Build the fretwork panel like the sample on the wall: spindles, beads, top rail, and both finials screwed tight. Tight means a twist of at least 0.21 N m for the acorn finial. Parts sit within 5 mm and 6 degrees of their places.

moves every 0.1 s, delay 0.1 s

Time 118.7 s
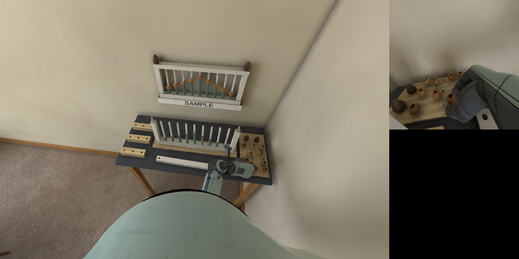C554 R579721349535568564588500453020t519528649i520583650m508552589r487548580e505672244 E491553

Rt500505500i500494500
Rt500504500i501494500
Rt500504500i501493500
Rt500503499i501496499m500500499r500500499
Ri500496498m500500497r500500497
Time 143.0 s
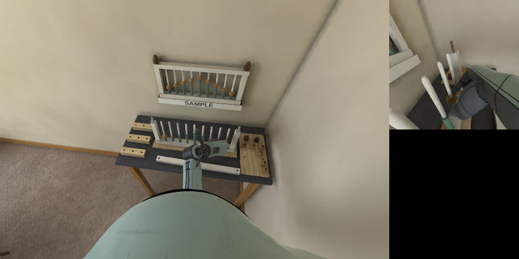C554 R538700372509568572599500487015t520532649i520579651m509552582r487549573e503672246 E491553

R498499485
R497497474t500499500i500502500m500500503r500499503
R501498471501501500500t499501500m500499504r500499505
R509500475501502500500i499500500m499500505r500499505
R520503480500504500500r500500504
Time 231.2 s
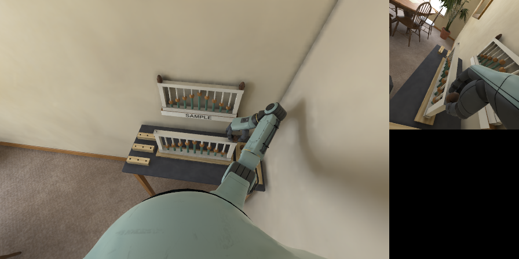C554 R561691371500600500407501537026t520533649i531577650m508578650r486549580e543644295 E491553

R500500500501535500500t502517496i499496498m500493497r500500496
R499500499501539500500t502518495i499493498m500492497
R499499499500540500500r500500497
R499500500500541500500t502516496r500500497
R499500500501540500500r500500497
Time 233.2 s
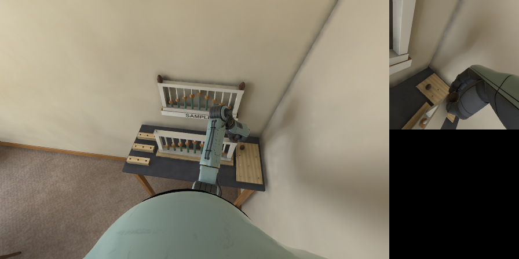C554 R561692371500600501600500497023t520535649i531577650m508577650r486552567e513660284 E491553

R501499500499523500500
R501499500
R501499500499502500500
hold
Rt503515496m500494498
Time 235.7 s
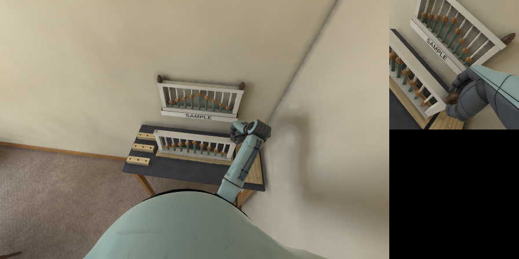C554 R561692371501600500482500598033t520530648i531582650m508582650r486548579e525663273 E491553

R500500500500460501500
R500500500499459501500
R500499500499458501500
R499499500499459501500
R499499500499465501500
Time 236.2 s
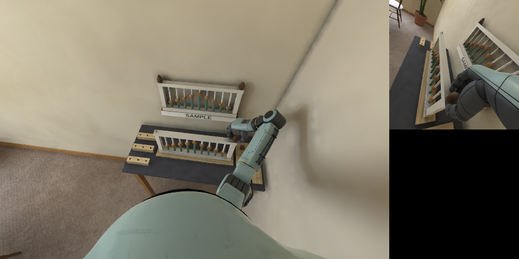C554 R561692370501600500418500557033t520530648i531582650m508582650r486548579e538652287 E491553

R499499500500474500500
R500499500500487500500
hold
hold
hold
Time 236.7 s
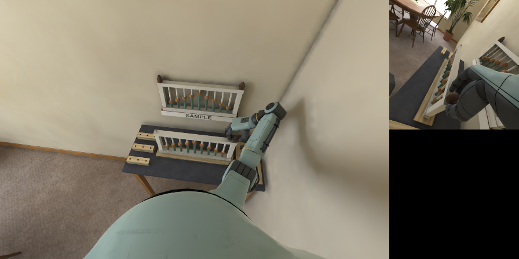C554 R561691371500600500404500529033t520530648i531582650m508582650r486548579e543643296 E491553

R500500500500501500500t500502500i500497500m500497500
R499500500500502500500t500506500i500495500m500495500
Rt500509500i500495500m500495500
R500500500500502500500t500499500i500495500m500495500
R500500500500506500500t500501500i499498500m500499500
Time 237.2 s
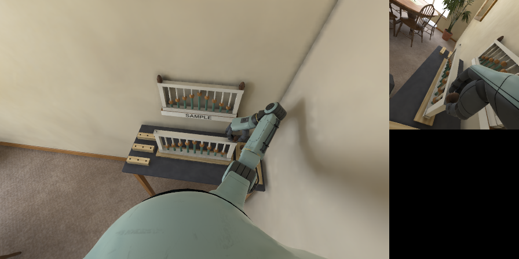C554 R561691371500600500405500531026t519533649i531578650m508578650r486548579e543644296 E491553

R500500500500512500500t501507498i499497499m500496498
R500501500500524500500t501514496i499496498m500494497r500500497
R500501500500534500500t502517496i499494498m500493497r500500496
R500500499500539500500
R499500500500541500500i499493498r500500497
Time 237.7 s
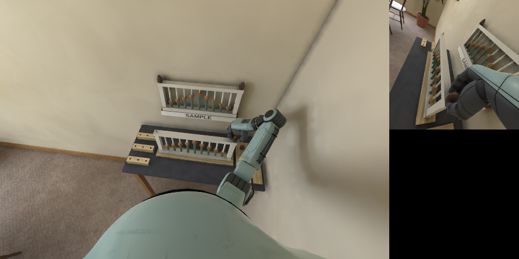C554 R561692371500600500426500568023t519535648i531577650m508577650r486548576e539651288 E491553

R499500500500541500500m499493497r500500497
R499500500501539499500r500501497
R500500500501538499500r500501497
R500500500500537500500
R500500501500536500500m500493498r500501497
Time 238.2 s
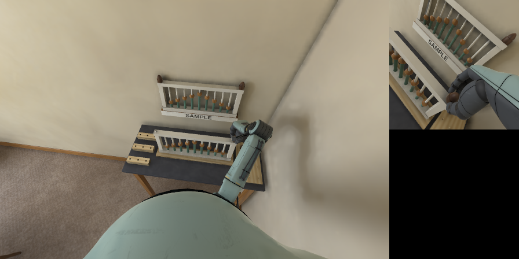C554 R561692370500600500494500600023t519535648i531577650m508577649r486549571e526663273 E491553

R500500501500535499500
R500500501500535499500
R500500501500535499500r500501498
R500500500500534499500
R500500500500534500500
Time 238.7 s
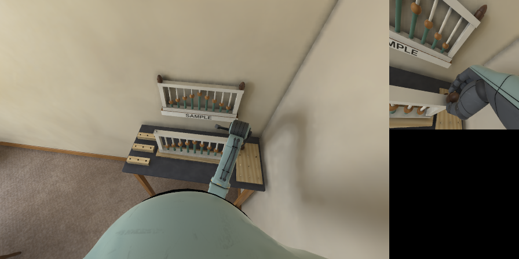C554 R561692371500600500558500582023t519535649i531577650m508577650r486551568e517666269 E491553

R501500501500535500500
R501500500500536500500
R501500500499537500500
R501500500499538500500
R501500500499539500500
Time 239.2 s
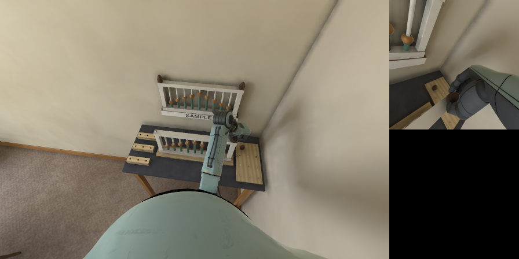C554 R561692371500600500596500526023t519535649i531576650m508576650r486551567e513663278 E491553

R501500500499538500500
R501500500499534500500
R501499500499523500500
hold
hold
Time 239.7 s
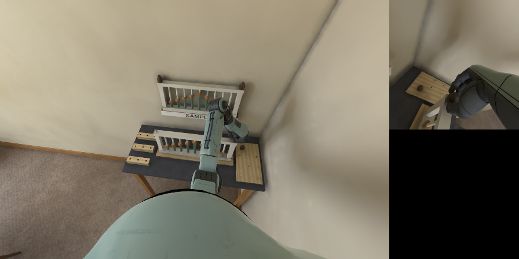C554 R561692370500600500595500470023t519534649i531576649m508576650r486551567e514655293 E491553

R501500499500499500500t502513497m500495498r500501500
R501500499500497500500t501506498i499497499m500498499
R501500499500493501500t499500500i500501500m500501500r500499500
R501500499500487501500t499500500r500499500
R501500499500477500500t499500500i500501500m500501500
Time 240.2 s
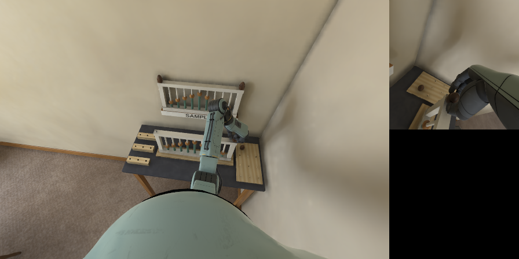C554 R561692371500600500597500477026t519533649i531577650m508577650r486551567e514656292 E491553

R500500499500468500500t500500499i500501500m500501500
R500500499500463500500t500499500i500502500m500502500
R500500499500461500500t500497500i500503500m500503500
R500500500500461500500m500503500
R500501500501462500500t500499500r500499504
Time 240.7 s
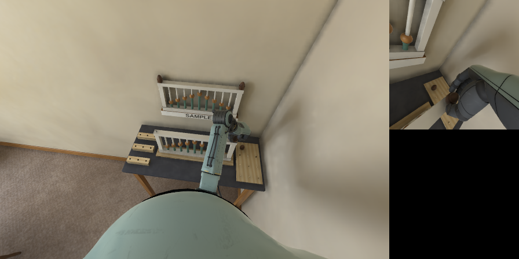C554 R561692371500600499592500540031t519530649i531580650m508580650r486551567e513663278 E491553

R500501500501463501500i500501500r500499506
R499500500500464501500t501501500r500500508
R499500500501464500500i499501500r500499507
R500500500501465500500r500499505
R500500500500465501500r500499503
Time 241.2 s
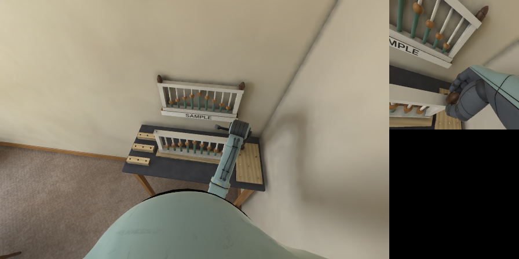C554 R561692370501600500545500589033t519530649i531582650m508582650r486549577e517666269 E491553

R500500500500465501500r500500502
R500500500501464501500
R500500500500463501500
R500500500500462501500
R500500501500461501500
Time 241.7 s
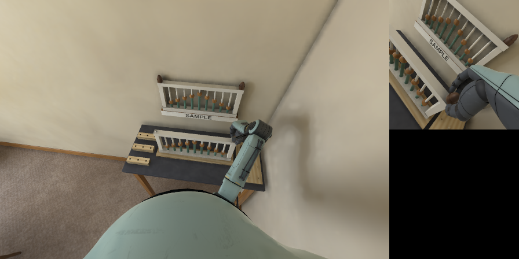C554 R561692371501600500478500597033t519530649i530582650m508582650r486549580e526663273 E491553

R500499501500460501500
R500499500499458501500
R500500500499457501500
R500499500500461501500
R499499500500467501500
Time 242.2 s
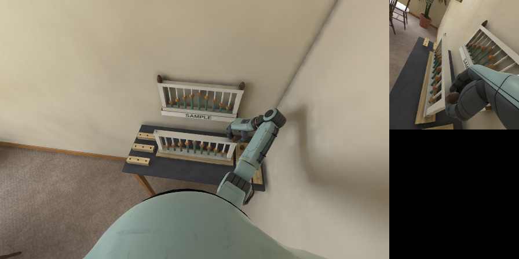C554 R561692371501600500415500553033t519530649i530582650m508582650r486549580e539651288 E491553

R499499500499478500500
R500499500499491500500
hold
R500499499
Rt500501500i500501500
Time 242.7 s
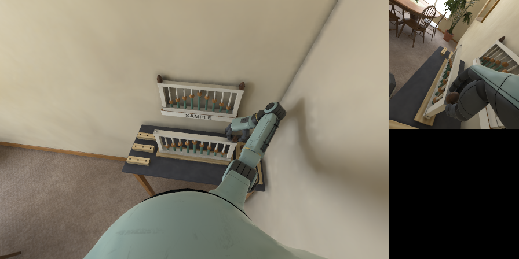C554 R561692371500600500404500529033t520530649i530582650m508582650r486549580e543643296 E491553

R500500500500501500500t500504500i500497500m501496500
R500500501500502500500t500505500i500494500m501495500
R499500500500502500500t500505500i500491500m500495500
Rt499500500i500496500m500499500
R500500500500504500500t500505499i500501500m500498499
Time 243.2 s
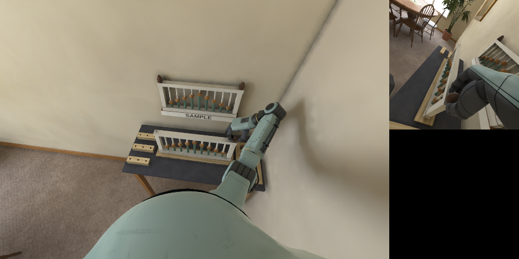C554 R560692370500600500405500531026t519533649i531577650m508578650r486549580e543644296 E491553

R500500500500509500500t501512497i499499499m500495498r500500497
R500500500500519500500t502517495i499495498m499493497
R500500500500531500500r500500496
R499500500501538500500t502516496i499493498m500492497r500500497
R499499500501540500500t502515496i499492498r500500497
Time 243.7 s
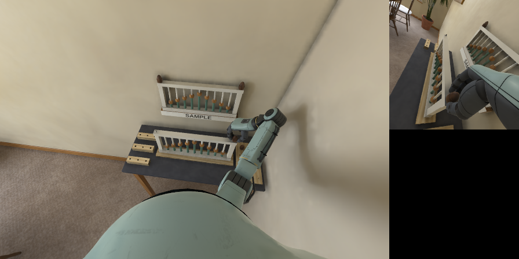C554 R561692370500600499423500564023t519535648i531578650m508577650r486549576e539650289 E491553

R499499500500540500500r500500497
R499500500500540499500r500501497
R499499500500539499500
R499499500500538499500r500501497
R499499501500536499500
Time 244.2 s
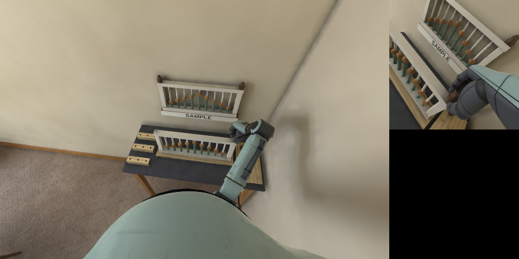C554 R561692370500600499488501599023t519535648i531578650m508577650r486550571e527662274 E491553

R500499501501535499500t503515496r500501497
R500499500500535499500
R500499500500535499500
R500500501500534499500
R500499501500534499500
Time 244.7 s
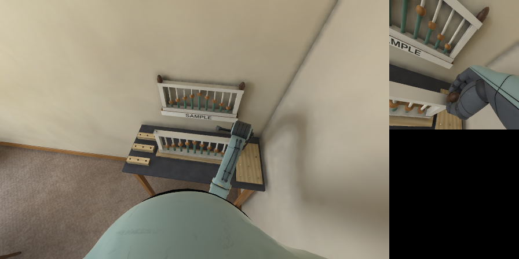C554 R561692370500600500553500585023t520535648i531577650m508576650r486551568e517666269 E491553

R500499501499535500500
R500499501499536500500
R500499501499536499500
R500499501499538499500
R500499501499539500500
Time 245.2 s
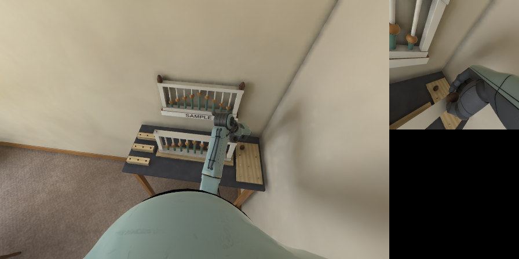C554 R560692370500600501595500532023t520535648i531577650m508576650r486551568e513664276 E491553

R501499501499539500500
R501499500499536500500
R501499500499528500500
R501499500498515500500
hold
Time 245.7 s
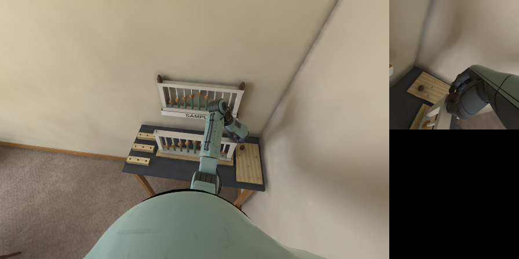C554 R561692370500600501596500471023t519535648i531577650m508576650r486551568e514656292 E491553

hold
R501499500499498500500t503513497i499494498m499495498r500501499
R501499500500497500500t501506499i499497499m500498499r500501500
R501499499500493501500t499500500i500501500m501500500r500499500
R501499500499487501500t500499500m501501500r500499501
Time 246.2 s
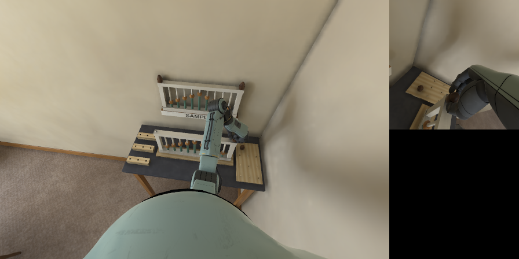C554 R561692371501600501596500472024t520534649i531578650m508576650r486552567e514655293 E491553

R501499500499477500500i500501500m500501500
R500500499500468500500t500500499i500501500m500501500
R500500499500463500500t500499499i500503500m500502499
R500500499500461500500t499498499m500503499
R500501499500461500500t499498500m500502500
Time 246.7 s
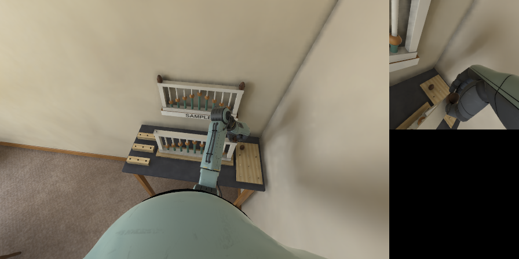C554 R561692371500600500597500526030t520531648i531580650m509579649r486551568e513662281 E491553

R500501500500462500500
R500501500501464500500t500500501m500502500r500498505
R499501500501465501500i500501500r500499506
R499501499500465501500m499501500r500499507
R500500500500464500500r500499506
